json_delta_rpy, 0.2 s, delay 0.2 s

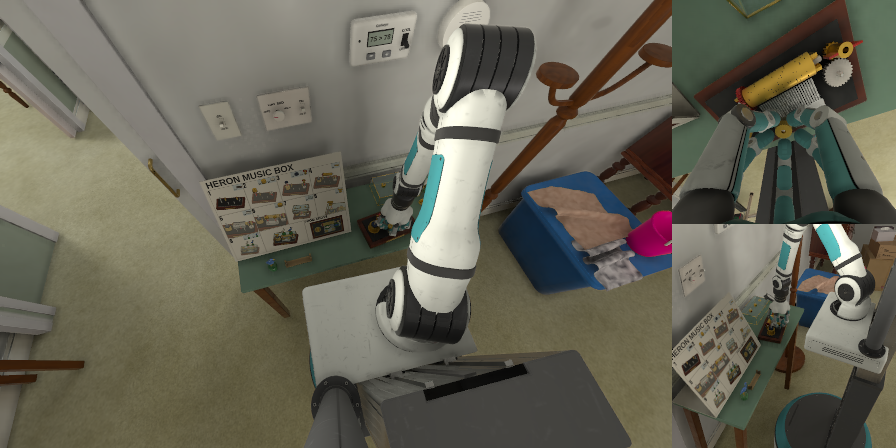R 401 -125 66, 0 0 -100, -95 -30 0, 26, tips 0 -21 146, 19 -8 146, 13 17 146, -12 17 146, -19 -7 146. Camera 5 172 915, 46 -10 -88, -21 -98 0

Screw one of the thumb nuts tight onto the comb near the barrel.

{"arm": {"position": {"x": -0.4, "y": -0.6, "z": 1.1}, "grip": 0.18}}
